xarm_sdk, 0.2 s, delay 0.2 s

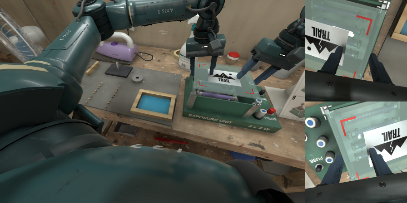R 571 -31 150, -8 20 -98, -35 91 22, 53. L 511 119 150, 9 -20 -98, -37 91 -22, 54. Base. Head 36 50. Camera 92 45 430, 52 38 -77, 59 -81 0
right.set_servo_cartesian([571.3, -31.0, 150.2, 167.4, 0.2, -158.7])
right.set_gripper_position(412)
left.set_servo_cartesian([511.3, 119.0, 149.5, -167.4, 0.4, -157.9])
left.set_gripper_position(418)
base.move(0.0, 0.0, 0.0)
head.move(36.0, 50.1)

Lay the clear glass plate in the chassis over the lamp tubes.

right.set_servo_cartesian([566.2, -20.0, 148.0, 165.4, 0.2, -157.2])
right.set_gripper_position(383)
left.set_servo_cartesian([510.5, 106.7, 149.4, -164.9, 0.5, -157.4])
left.set_gripper_position(389)
head.move(35.8, 50.1)
